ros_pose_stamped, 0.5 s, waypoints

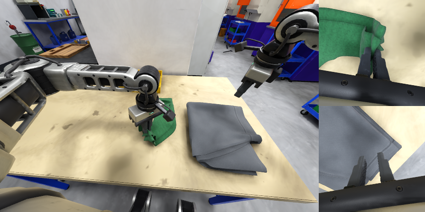R 496 -217 181, 18 2 -98, 85 -50 15, 23. L 337 111 68, -9 8 -99, -76 64 12, 7. Base. Head 11 45. Camera 120 16 424, 70 14 -70, 20 -98 0
right_pose: {position: {x: 0.4962, y: -0.2173, z: 0.1813}, orientation: {x: 0.862, y: 0.499, z: 0.082, w: 0.037}}
right_gripper: {position: 0.0230}
left_pose: {position: {x: 0.3373, y: 0.1108, z: 0.0680}, orientation: {x: 0.422, y: -0.905, z: -0.053, w: 0.025}}
left_gripper: {position: 0.0066}
base: {forward: 0.0000, left: 0.0000, turn_left: 0.000}
head: {pan: 0.201, tilt: 0.781}

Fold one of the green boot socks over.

right_pose: {position: {x: 0.4963, y: -0.2173, z: 0.1812}, orientation: {x: 0.862, y: 0.499, z: 0.082, w: 0.037}}
left_pose: {position: {x: 0.3549, y: 0.0948, z: 0.0707}, orientation: {x: 0.421, y: -0.901, z: -0.097, w: 0.045}}
left_gripper: {position: 0.0069}
